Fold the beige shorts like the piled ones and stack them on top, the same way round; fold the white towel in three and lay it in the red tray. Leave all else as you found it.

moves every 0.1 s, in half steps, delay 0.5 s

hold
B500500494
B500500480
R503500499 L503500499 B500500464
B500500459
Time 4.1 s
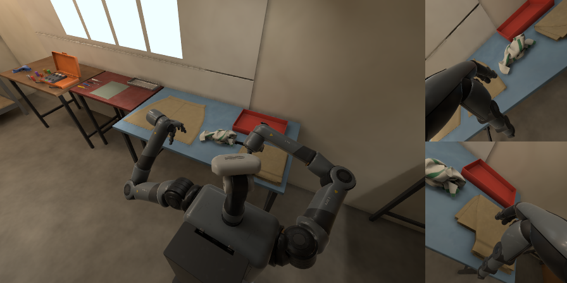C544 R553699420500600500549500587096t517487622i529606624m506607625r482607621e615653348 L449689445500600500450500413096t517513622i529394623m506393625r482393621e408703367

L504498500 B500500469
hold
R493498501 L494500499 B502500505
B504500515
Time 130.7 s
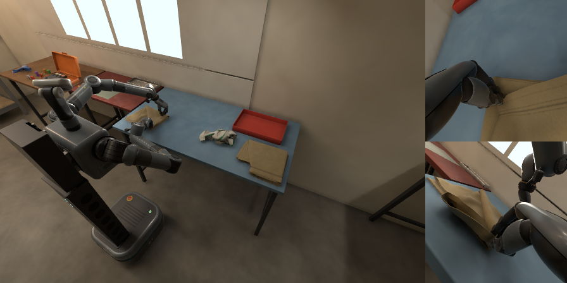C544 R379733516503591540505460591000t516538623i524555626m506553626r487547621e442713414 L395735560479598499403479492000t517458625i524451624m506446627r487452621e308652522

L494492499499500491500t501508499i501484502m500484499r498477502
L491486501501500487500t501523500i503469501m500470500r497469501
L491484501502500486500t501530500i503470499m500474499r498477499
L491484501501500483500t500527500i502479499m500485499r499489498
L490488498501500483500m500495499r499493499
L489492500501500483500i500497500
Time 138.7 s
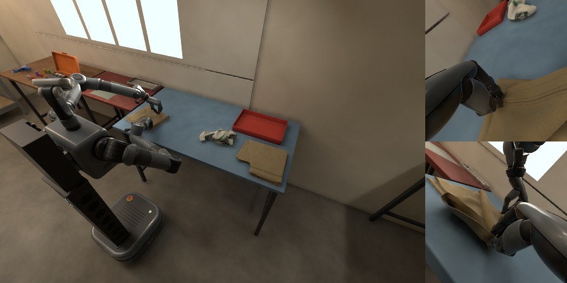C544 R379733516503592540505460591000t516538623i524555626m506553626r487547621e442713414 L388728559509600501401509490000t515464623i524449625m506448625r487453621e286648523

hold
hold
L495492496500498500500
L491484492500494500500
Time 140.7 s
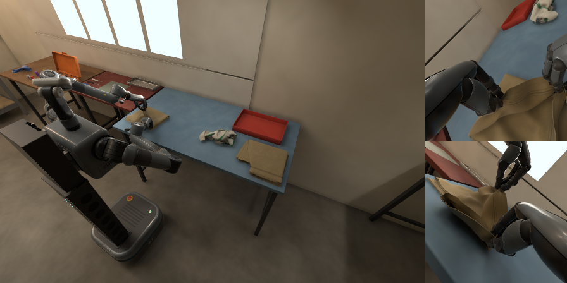C544 R379733516502592540505460591000t516538623i524555626m506553626r487547621e442712414 L366713545515598508410517459000t515464623i524450625m506448625r487453621e256638510

L469528480505486493500
L471530481505486493500
L473534482505486493500
L475534483505488493500
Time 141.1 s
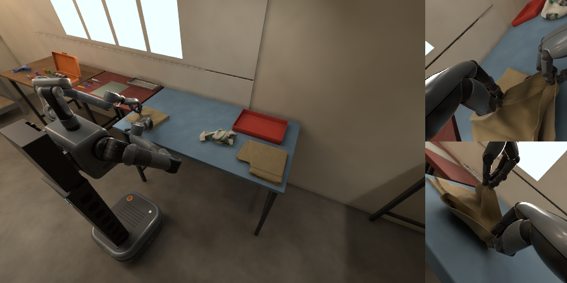C544 R379733516502592540505460591000t516538623i524555626m506553626r487547621e442712414 L358716541520597513417524449000t514464623i524450625m506448625r487453621e246645505

L477536483505488493500
L480536485505490493500
L485532489505492493500
L490524493502494496500
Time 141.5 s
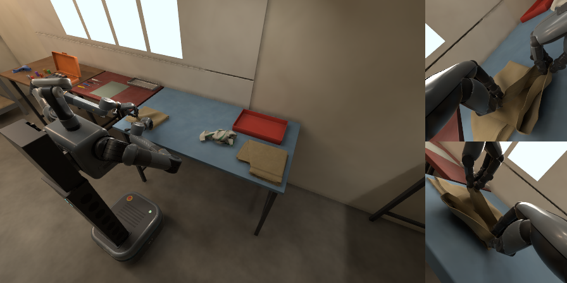C544 R379733516503592540505460591000t516538623i524555626m506553626r487547621e442712414 L351722537523596519425529441000t514464623i524450625m506448625r487453621e240649501

L493512495501496498500
hold
hold
L500500500
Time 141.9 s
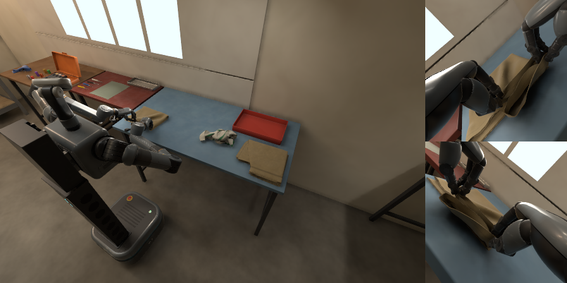C544 R379733516503591540505460591000t516538623i524555626m506553626r487548621e442712414 L347730533526593525432536436000t514464623i524450625m506448625r487453621e238653500

hold
Rt504527488i498482492m500489494r500501500 Lt506473488i499517492m500509495r500498501
Rt502509496i500497498m500503498r499508501 Lt504491496i500500499m500495499r499491501
Rt500484501i502518500m500524501r498525502 Lt502516501i502477501m500477500r498475502
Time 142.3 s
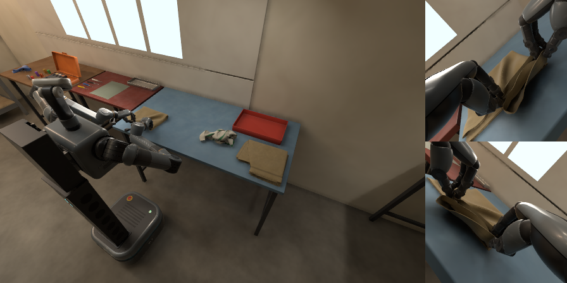C544 R379733516503591540505460591000t516538623i524555626m506553626r487548621e442712414 L346732533527593526434538435000t514464623i524450625m506448625r487453621e238654500

Rt500470501i503531500m500530499r497534500 Lt502529501i503466500m500473500r497466500
Rt500466500i503528498m500525498r497530499 Lt501533501i503472500m500478500
Rt500480499i502516498r498516498 L500500500t500518499i502482498m500486499r499486499
Rt500493499i500504499m500506499r499506499 Li501494499m500493499r499494499
Rm500503500
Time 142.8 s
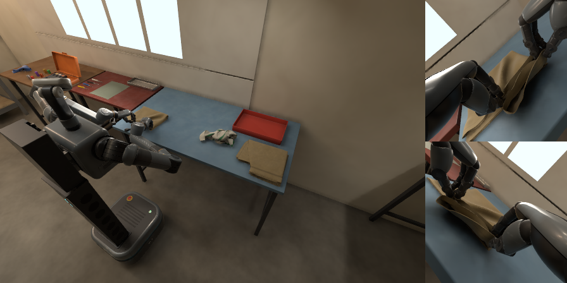C544 R379733516503591540505460591000t516538623i524556626m506554626r487550621e442712414 L346732533527593526434538435000t515464623i524449625m506446625r487450621e238654500

Rt500501500 Lt500499500m500498500
Lr500499500
hold
hold
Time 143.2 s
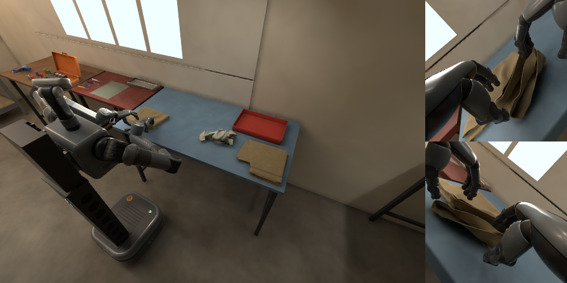C544 R379733516503591540505460591059t517508624i527584624m506582624r484584622e442712414 L346732533527593526434537435058t517492624i527417625m506419625r484418622e238654500

L500500500499500502500
R499502497 L501500498496502505500
R496502494496502500500 L502500496492504508500
R493500491488504502500 L501500494488506512500
R493496486484504502500 L501496494487508516500
R492492483482504501500 L501492494487508516500
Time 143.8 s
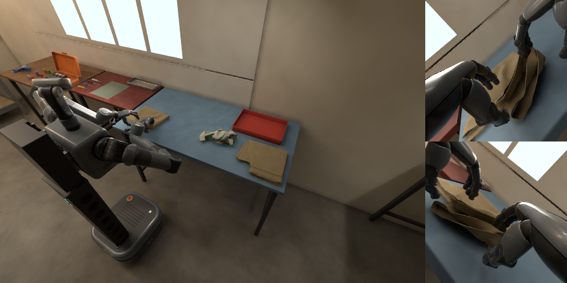C544 R379733516503592540505460591061t517508623i527585625m506585624r484586621e442712414 L346732533527593526434537435061t517492623i527414625m506415625r484415621e238654500

R494486489480504502500 L502488496487506516500e514474504
R500480500480506502500 L504480502488502512500e519462506
R505472509482508501500 L507472509491498511500e521458507
R506462516482508501500 L507464520491496511500e518464503
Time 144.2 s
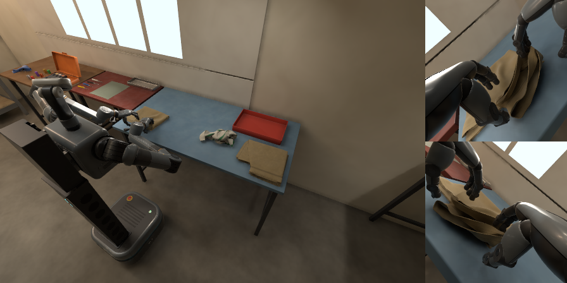C544 R378733515503593537507463593061t517508623i527585625m506585624r484586621e441713415 L346733532521596520430530435061t517492623i527414625m506415625r484415621e238653500

R510454522481508503500 L506456527491496511500e514474502
R516454529481508503500 L507458534491494511500e517478507
R517462536481508503500 L510464542492492509500
R521472542486508503500 L512472549492492508500
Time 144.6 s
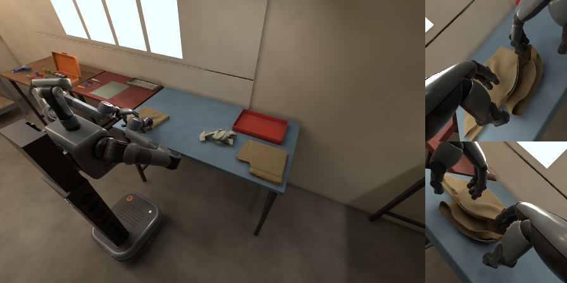C544 R377731513502597523511477597061t517508623i527585625m506585624r484586621e440711421 L346730531512599510425515436061t517492623i527414625m506415625r484415621e241648501

R525480548490508502500 L509480554495492507500
R526486550493508501500 L507486555498492504500
R525488552496508500500 L506488557498492504500
R525490552496506500500 L506490557497492503500
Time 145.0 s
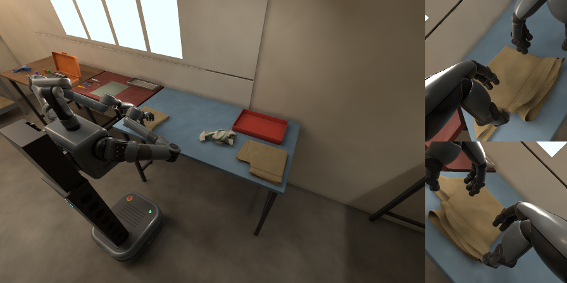C544 R379722517501600509517491598061t517508623i527585625m506585624r484586621e438706431 L347722536503600503426504433061t517492623i527414625m506415625r484415621e244641502

R527490553496506500500e493474527 L508492558497492503500
R527494553495506502500e490474528 L510494559497492503500e537488516
R525496552495506502500e485476529 L510494559498492504500e539488517
R526500550496506500500 L509500556498494504500e538494518
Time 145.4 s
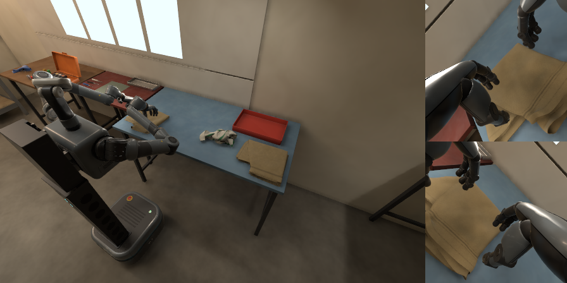C544 R385717527499600499523501597061t517508623i527585625m506585624r484586621e435701440 L349717548498600499430498428061t517492623i527414625m506415625r484415621e250637506

R526504550497506501500 L509506556497494503500e540498519
R526512550497506501500 L509512556497494503500
R524518550497506503500 L511518555497494503500
R523524547495506502500 L510524552497492503500
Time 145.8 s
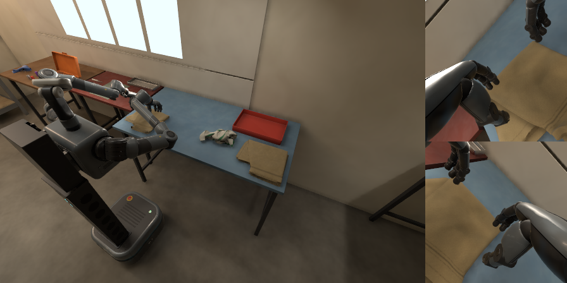C544 R390715538498600495528505596061t517508623i527585625m506585624r484586621e433696446 L350715560496600495435494424061t517492623i527414625m506415625r484415621e258635509

R521528546497504501500 L510528548497492503500
R516526538498504499500 L508526538
R511520524 L506522527499496502500
R506512511500502500500 L503512514
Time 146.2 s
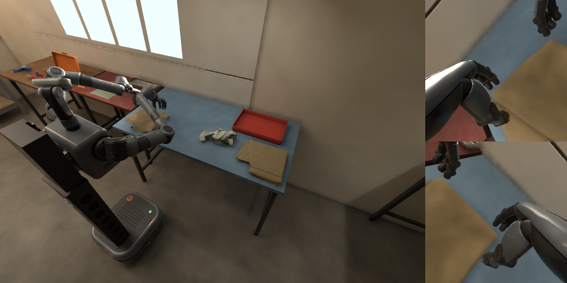C544 R396716550497600491532509594061t517508623i527585625m506585624r484586621e428691452 L352716573494599492439490421061t517492623i527414625m506415625r484415621e267635514

R503504503
hold
hold
R499506502t500503500i500499500m500498500r500499500 L504506502500502500500t500497500i500502500m500502500r500502500
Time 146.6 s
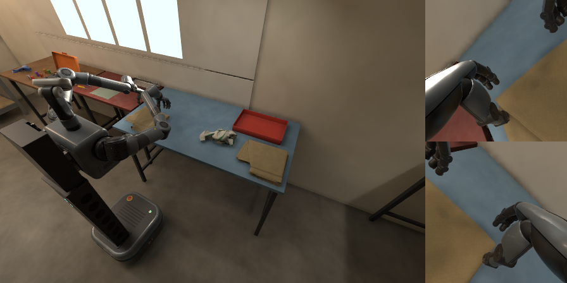C544 R401722559495599487536514592061t517508623i527585625m506585624r484586621e422688458 L354722583492599489443486419061t517492623i527414625m506415625r484415621e276638518

R498514506500498500500t500506500i500495500m500495500r500495500 L507512503t500494500i499505500m500505500r500505500
R494522508497496501500 L511520505500504500500
R493528510497496501500t500505500i500495500m500495500r500495500 L512526507500506500500t500495500i500505500m500505500r500505500
R494530508499496502500t500501500i500499500m500499500r500496500 L510532507497506501500t500499500i500501500m500501500r500504500e523514508
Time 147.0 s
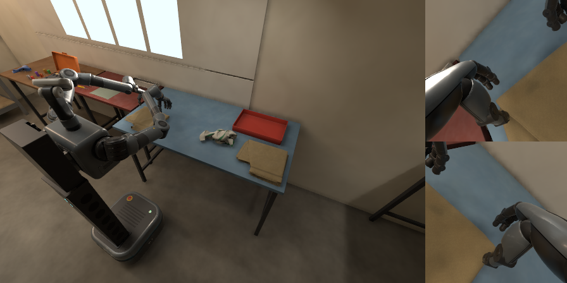C544 R402723561495599487536514592061t517508623i527585625m506585624r484586621e421688459 L354724585492599488444486418061t517492623i527414625m506415625r484415621e278640519

R496532505t500508500i500496500m500498500 L507532505t500493500i500504500m500502500
R497532501500498500500t500501500i500498500m500498500 L504530500500502500500t500499500i500502500m500502500
R500530500t500505500i500496500r500499500 L501528498t500496500i500503500
R500526500t500498500i500499500 L498524499t500502500i500501500
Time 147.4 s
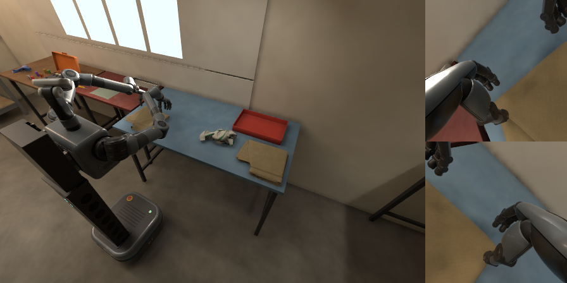C544 R401726562495599486535515593053t517512623i527581625m506581625r484582621e419689459 L356726586491599489443486419052t517487623i527418625m506419625r484419621e279641520

R498518499t500499500 L500518500t500501500
R500510500i500501500
R500502500
hold
